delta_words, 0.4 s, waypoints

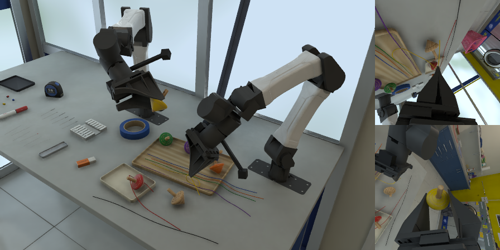R -59 427 770, 56 40 -73, 6 -89 -45, 46. L 27 641 748, -67 74 -7, -52 -53 -67, 0. Camera 750, 1 54 84, 100 -2 0

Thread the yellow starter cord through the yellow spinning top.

R right 6 up 40 near 7 tipnear 27 ccw 7 tipleft 10 close 5 L left 56 up 83 away 2 tipnear 8 cw 7 tipleft 27
